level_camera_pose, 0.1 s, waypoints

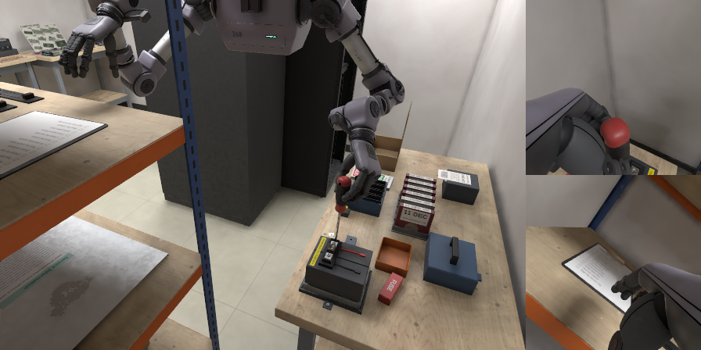R -407 212 833, -11 97 -23, -33 -26 -91, 96, tips 15 -12 123, 26 105 124, 5 106 125, -16 106 122, -40 102 103. L 204 469 685, -45 87 -21, -38 2 92, 24, tips 15 -26 124, 22 -66 125, 5 -65 125, -12 -43 56, -28 -41 51. Base. Camera 755, 0 52 85, 100 0 0
R398553458489597477467474409096t500500500i500500500m500500500r500500500l500500500 L551617421455587479462502592024t500500500i500500500m500500500r500500500l500500500 B500500500

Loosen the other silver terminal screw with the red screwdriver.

R398553458489597477467475409096 L551617421450587499499501600010t504463485i499520493m500518492l500501500 B500499500
